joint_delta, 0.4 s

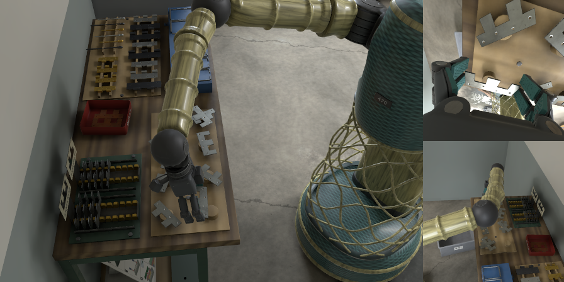R joints 106 27 68 77 -61 -82 -102, 849 -88 70, -18 12 -98, -56 -83 0, 99. Torso joints 559. Camera 1198 470 1038, -40 -54 -74, -80 60 -1

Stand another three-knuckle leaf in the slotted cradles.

R568490411547249602580491
